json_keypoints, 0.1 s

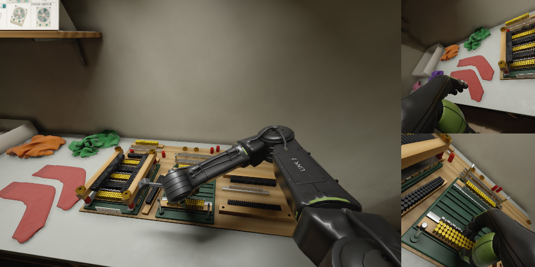R 429 -166 73, -6 2 -100, 80 -60 -6, 17, tips 15 31 124, 23 62 125, 6 62 125, -10 43 56, -22 42 51. L 473 290 263, 0 0 -100, -100 0 0, 96, tips 15 12 123, 21 -106 124, 4 -106 125, -13 -107 122, -28 -104 102. Base. Camera 100 -44 591, 73 -42 -54, -50 -87 0
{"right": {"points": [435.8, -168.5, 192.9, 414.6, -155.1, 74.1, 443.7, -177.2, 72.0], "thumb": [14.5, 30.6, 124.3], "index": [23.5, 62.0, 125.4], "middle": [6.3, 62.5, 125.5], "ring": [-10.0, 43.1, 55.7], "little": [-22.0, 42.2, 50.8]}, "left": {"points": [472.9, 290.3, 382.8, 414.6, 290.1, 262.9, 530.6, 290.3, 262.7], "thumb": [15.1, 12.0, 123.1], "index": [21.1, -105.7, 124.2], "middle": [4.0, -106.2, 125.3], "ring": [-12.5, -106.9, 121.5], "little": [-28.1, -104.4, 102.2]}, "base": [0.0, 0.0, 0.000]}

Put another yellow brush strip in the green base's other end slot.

{"right": {"points": [435.5, -168.3, 192.9, 413.4, -154.3, 74.2, 444.2, -177.6, 72.0], "thumb": [14.5, 28.6, 124.3], "index": [23.5, 64.0, 125.4], "middle": [6.3, 64.5, 125.5], "ring": [-10.2, 43.4, 55.6], "little": [-21.6, 42.2, 50.7]}, "left": {"points": [473.0, 290.5, 382.7, 414.7, 290.2, 262.8, 530.7, 290.5, 262.6]}, "base": [0.0, -0.1, 0.000]}
